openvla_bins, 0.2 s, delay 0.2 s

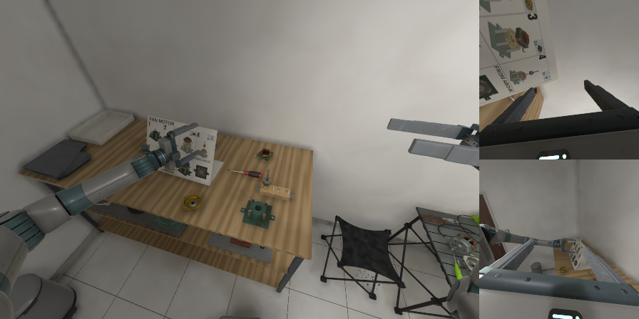R 324 -49 362, -92 -22 32, 39 -42 82, 128. L -194 -90 835, 62 -45 65, 3 -81 -59, 128. Base. Head 2 44. Camera 1652, 0 -72 -70

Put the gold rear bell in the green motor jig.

128 128 128 128 128 128 255 124 155 129 165 120 185 255 128 128 128 128 128
